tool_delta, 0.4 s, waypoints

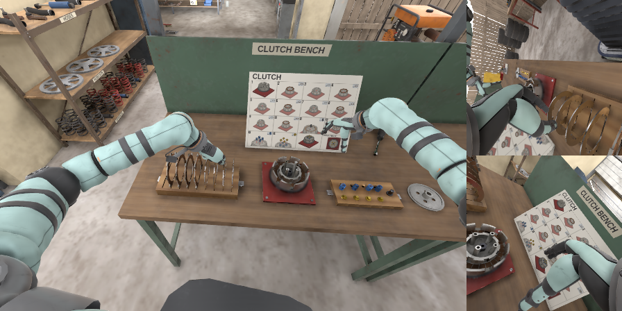R 349 486 512, 0 100 0, -39 0 92, 81, tips 13 -10 103, 18 89 104, 3 90 105. L -61 520 446, 0 89 46, -93 -17 32, 10, tips 13 -24 104, 13 -55 105, 6 -37 62. Base. Head 11 47. Camera 703, 0 74 67, 100 0 0

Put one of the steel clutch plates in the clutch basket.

R500500500t500500500i500500500m500500500 L507541525508528469499t500500500i500500500m500500500 B500500500 E500500
